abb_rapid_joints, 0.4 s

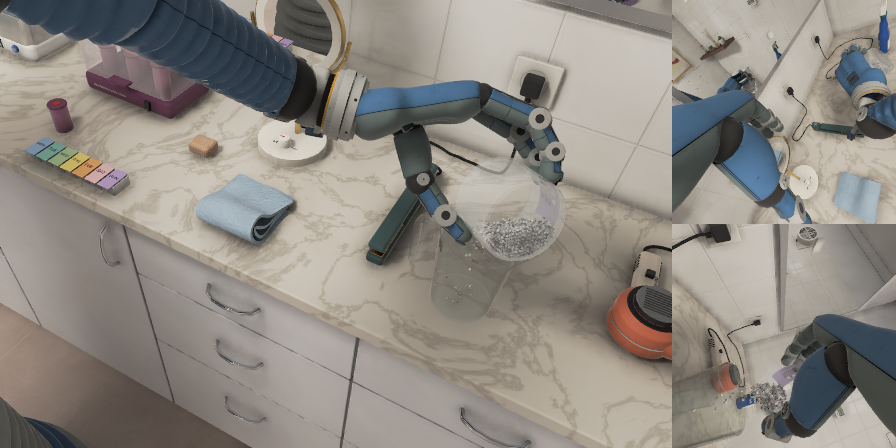R joints 91 -16 20 46 51 66 -89, 983 -132 235, 44 -71 -55, 85 13 50, 103, tips 28 10 198, 37 138 200, 7 138 200, -22 135 194. L joints 153 -4 1 112 9 -3 -5, 705 232 425, 0 0 -100, -100 0 0, 154, tips 26 17 196, 37 -167 198, 7 -168 200, -22 -169 194. Torso joints 489. Camera 584 -595 742, 25 66 -71, 95 -29 6
T_ROB_R: MoveAbsJ [90.8,-16.3,20.1,46.2,51.2,66.3,-89.0], vmax, fine, tool0;
T_ROB_R: g_MoveTo 102.6;
T_ROB_R: Set_thumb [28.4,9.5,198.1];
T_ROB_R: Set_index [36.7,138.1,199.7];
T_ROB_R: Set_middle [7.4,137.9,199.7];
T_ROB_R: Set_ring [-21.7,135.4,194.0];
T_ROB_L: MoveAbsJ [152.5,-4.1,1.3,112.3,9.2,-2.7,-5.0], vmax, fine, tool0;
T_ROB_L: g_MoveTo 153.6;
T_ROB_L: Set_thumb [26.4,17.3,196.4];
T_ROB_L: Set_index [37.1,-167.1,198.5];
T_ROB_L: Set_middle [7.1,-167.7,199.6];
T_ROB_L: Set_ring [-22.1,-168.6,193.7];
Set_torso [489.0];

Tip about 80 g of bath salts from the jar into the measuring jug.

T_ROB_R: MoveAbsJ [90.9,-16.3,19.8,46.5,50.7,66.4,-88.6], vmax, fine, tool0;
T_ROB_R: g_MoveTo 88.1;
T_ROB_R: Set_thumb [27.7,40.4,196.1];
T_ROB_R: Set_index [36.7,122.3,199.4];
T_ROB_R: Set_middle [7.2,127.3,198.3];
T_ROB_R: Set_ring [-21.8,132.4,193.6];
T_ROB_L: MoveAbsJ [152.5,-4.0,1.3,112.3,9.2,-2.8,-5.0], vmax, fine, tool0;
